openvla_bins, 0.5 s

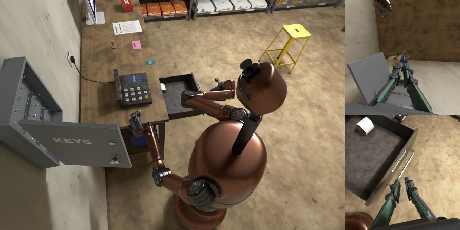R 335 -200 1775, -34 9 94, 57 -77 28, 16. L -219 11 1160, 7 -36 -93, -47 -83 29, 8. Camera 1528, 5 -55 -84

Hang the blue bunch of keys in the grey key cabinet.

153 87 183 147 91 73 29 61 122 59 176 181 128 0
